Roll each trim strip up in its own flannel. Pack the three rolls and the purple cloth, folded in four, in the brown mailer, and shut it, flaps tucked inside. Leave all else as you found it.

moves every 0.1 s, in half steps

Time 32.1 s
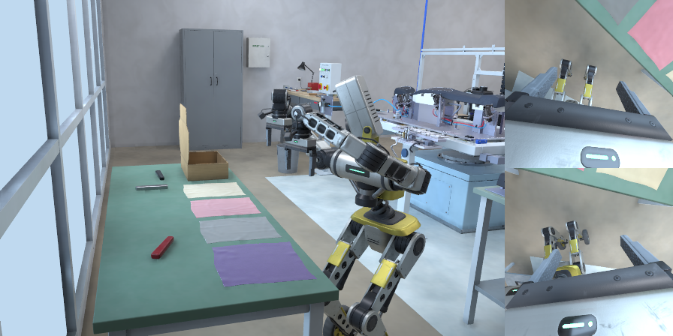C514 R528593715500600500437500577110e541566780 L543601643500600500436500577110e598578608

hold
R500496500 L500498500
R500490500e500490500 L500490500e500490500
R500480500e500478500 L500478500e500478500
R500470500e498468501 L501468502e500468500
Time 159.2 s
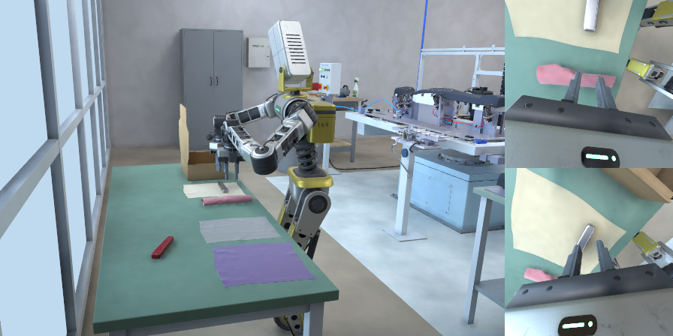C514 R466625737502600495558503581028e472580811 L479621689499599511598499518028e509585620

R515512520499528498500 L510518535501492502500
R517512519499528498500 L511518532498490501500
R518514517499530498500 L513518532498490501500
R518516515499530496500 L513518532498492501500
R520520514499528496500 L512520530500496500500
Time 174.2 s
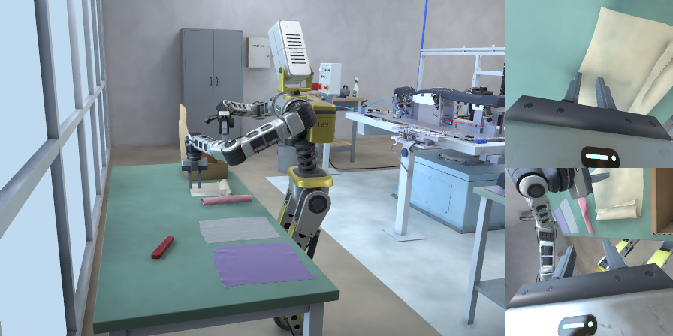C514 R468592754508558419495582557050e510571853 L437641719500600499599500516027e483587663

L499510503
L501508502
L501506502
L501504502
hold
hold
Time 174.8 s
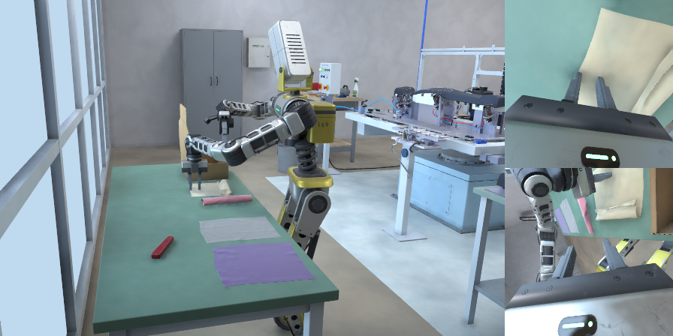C514 R468592754508558419495582557050e510571853 L437642720500600499599500516027e483588664

L500502500
L500504500
L500506500
L500508500
hold
R498502501
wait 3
L500510500502500499493
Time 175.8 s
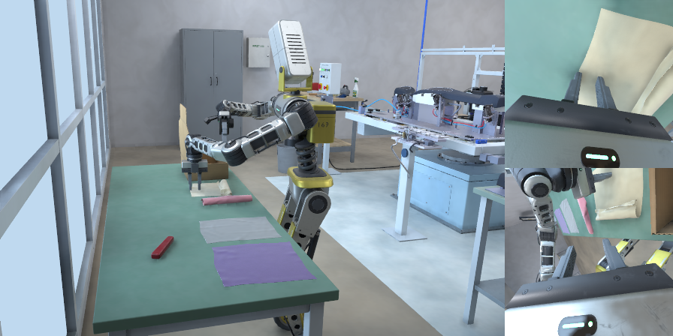C514 R468592754508558419495582557050e510571853 L437642720500600500599500516027e483588664

hold
L501508497500500500493
L501508497500500500493
L501510497499500498494
L502510499499500498495
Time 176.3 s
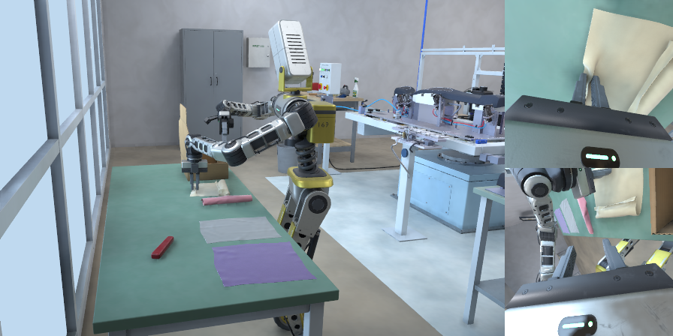C514 R468592754508558419495582557050e510571853 L437642720500600500599500516008e483588664

L502510499499500498496
L502508499
L501508497500498500497
hold
hold
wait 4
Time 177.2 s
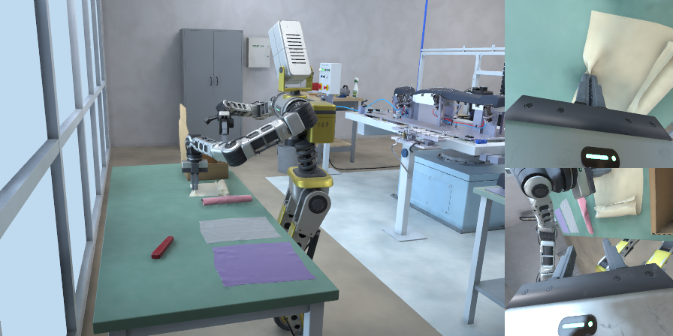C514 R468592754508558419495582557050e510571853 L437642720499600501599501516003e483588664

hold
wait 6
L502496499
L506488498
L511476501497502499497
L515464501
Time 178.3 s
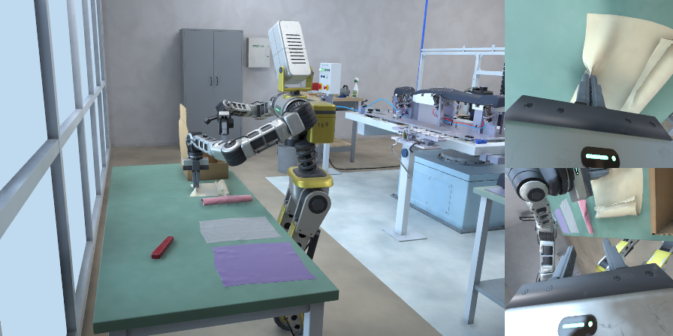C514 R468592754508558419495582557050e510571853 L439639720500600499599500515002e483587663

L518458502
L520460502499500503504
L522464503499500504500
L525466504
R500500500 L527468505501500502500
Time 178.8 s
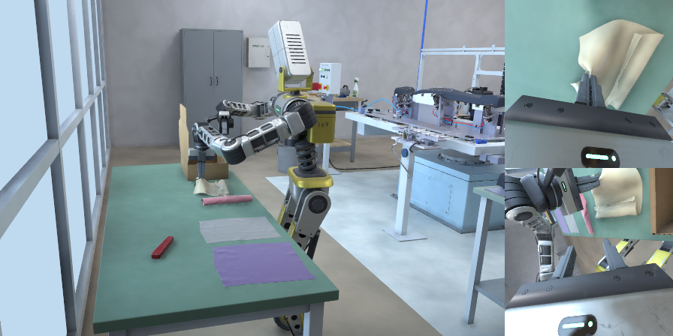C514 R468592754508558419495582557050e510571853 L445628721497600499599503515002e483585660

L532472506499500503500
L535476505499500503500e496486489
L538478506499500503500e493476486
L539480508499500503500e492472484
L541486507501500502500e493474486
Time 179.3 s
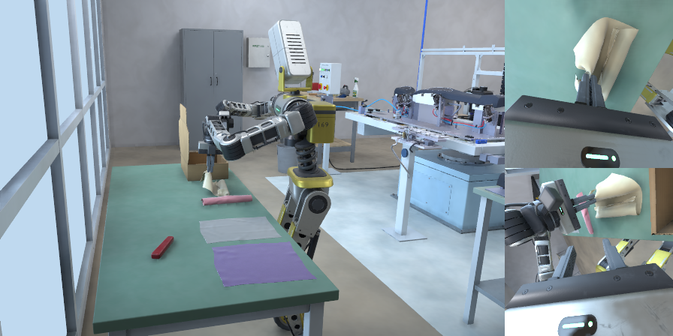C514 R468592754508558419495582557050e510571853 L455622723494600498599506515002e481581657

L542492507501500502500e495478487
L542498507499500503500e496480489
L542502507499500504500e498490494
L542504507499500504500e501502497
L542506507499500504500
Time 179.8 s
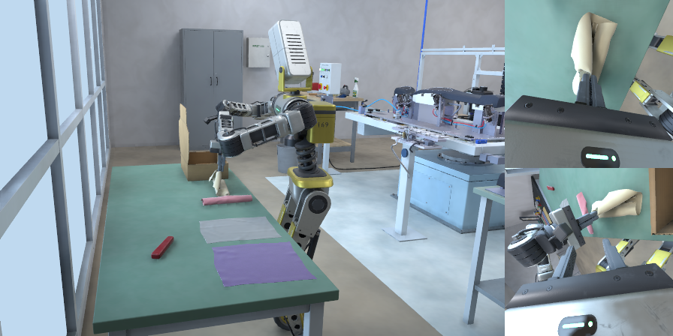C514 R468592754508558419495582557050e510571853 L467622724490599498598510516002e481577654

L542506507499500504500
L541508507e498498505
L539512508499500503500e493486504
L538518506499500503500e496492506
L538524506499500503500e501508508
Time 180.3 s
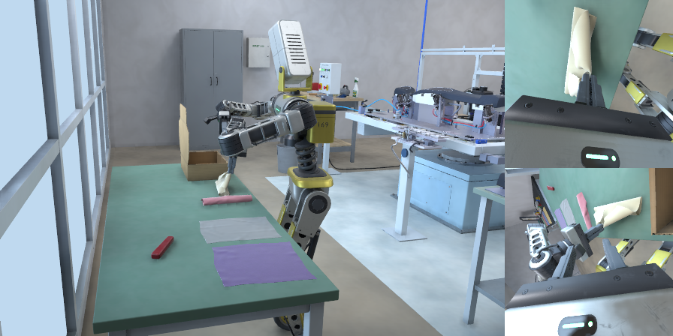C514 R468592754508558419495582557050e510571853 L477626726487599497598514516002e480577656

L535528505501500502500e505520509
L532530506501500502500
L529532505499500503500
L527532504499500503500
L525536504501500502500
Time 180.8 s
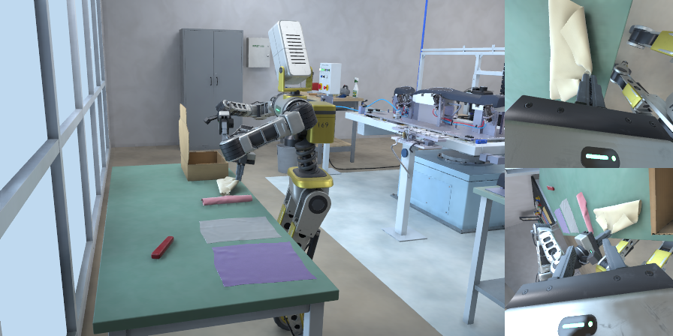C514 R468592754508558419495582557050e510571853 L485634727484599497597516516002e482583658

L522536503501500502500
L518530502
L511522502
L507514502
hold
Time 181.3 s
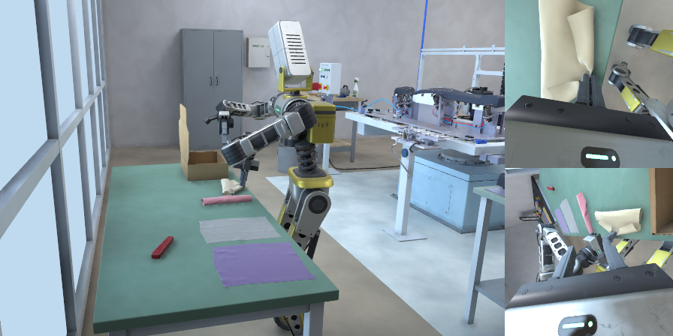C514 R468592754508558419495582557050e510571853 L489640728484599497597516516002e483587659

hold
hold
L498498501501500502515
L498500501501500502514
L499500498
hold
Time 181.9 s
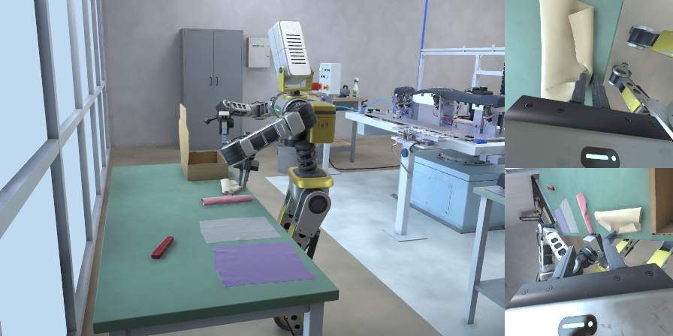C514 R468592754508558419495582557050e510571853 L489640728483599497597517516016e483587659

hold
hold
hold
hold
hold
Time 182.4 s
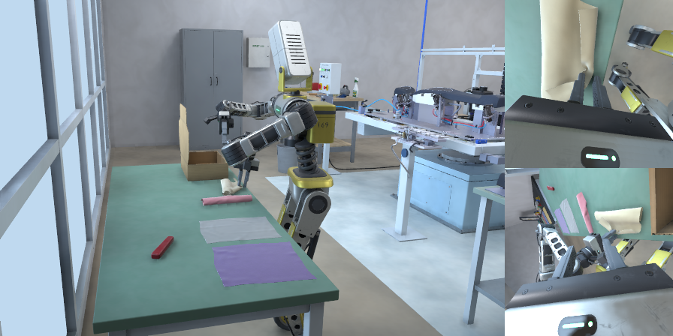C514 R468592754508558419495582557050e510571853 L489640728483599497597517516016e483587659

hold
hold
hold
hold
hold
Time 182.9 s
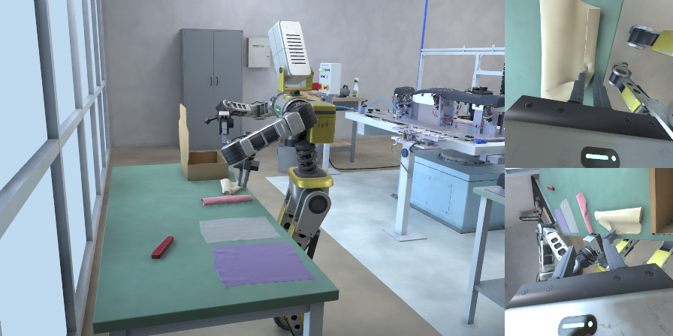C514 R468592754508558419495582557050e510571853 L489640728483599497597517516016e483587659

hold
hold
L511498502499500498500
L521494506501500496500
L522480507502500493500
L515466506501500491500
